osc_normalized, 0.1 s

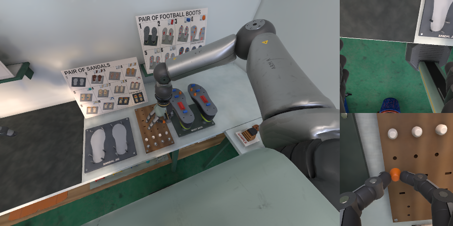R 498 -133 73, 1 4 -100, 0 100 4, 9, tips 0 -15 144, 23 90 139, 0 12 146, -23 89 139. L 453 425 333, 0 0 -100, 0 -100 0, 126, tips 0 76 145, 23 -74 147, 0 -74 147, -23 -74 147. Base. Head -21 53. Camera 124 -26 661, 56 -22 -80, -36 -93 0

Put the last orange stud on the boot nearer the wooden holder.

[0.012, -0.019, 0.141, 0.000, 0.000, 0.000, 1.00, 0.000, 0.000, 0.000, 0.000, -0.011, 0.008, 0.000, 0.000, 0.000, 0.000, -0.007, 0.006, 0.000, 0.000, 0.000, 0.000, 0.000, 0.000, -1.00, 0.000, 0.000, 0.000, 0.000, 0.000, 0.000, 0.000, 0.000, 0.000, 0.000, 0.000, 0.000, 0.000, 0.000, 0.000, 0.000, 0.000]
